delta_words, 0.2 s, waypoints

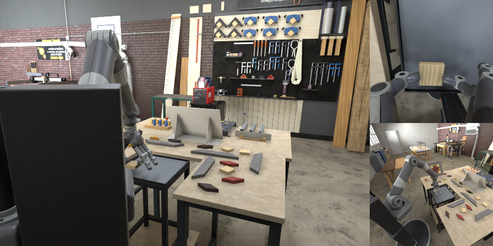R -261 500 1162, 4 100 1, 92 -3 -38, 48, tips 0 -37 159, 30 113 167, 0 34 161, -30 113 166. Base. Camera 543, 0 24 97, 100 -1 0

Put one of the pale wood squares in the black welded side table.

R right 1 down 14 away 2 tipaway 0 close 2t500501500i500499500m500499500r500500500
